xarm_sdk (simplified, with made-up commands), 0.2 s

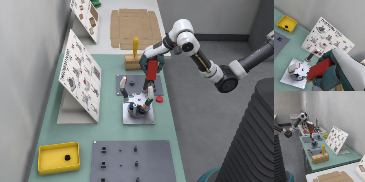R 571 -273 274, -1 -1 -100, 94 -34 0, 36, tips 13 21 124, 21 70 126, 4 72 126, -13 72 122, -28 68 109. Base. Camera 917 653 1013, -22 -72 -66, -97 25 6
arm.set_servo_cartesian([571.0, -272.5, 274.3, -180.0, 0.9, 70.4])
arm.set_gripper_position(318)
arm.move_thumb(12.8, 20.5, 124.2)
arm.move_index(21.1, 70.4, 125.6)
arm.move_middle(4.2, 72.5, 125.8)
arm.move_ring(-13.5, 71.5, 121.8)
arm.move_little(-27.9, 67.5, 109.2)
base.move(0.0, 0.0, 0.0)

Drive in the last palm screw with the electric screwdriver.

arm.set_servo_cartesian([572.2, -273.3, 276.3, -180.0, 0.8, 76.6])
arm.set_gripper_position(184)
arm.move_thumb(17.8, 61.9, 107.6)
arm.move_index(20.1, 48.3, 118.5)
arm.move_middle(4.3, 59.2, 121.6)
arm.move_ring(-12.4, 67.0, 120.7)
arm.move_little(-27.8, 67.4, 109.2)
base.move(0.1, 0.0, 0.0)
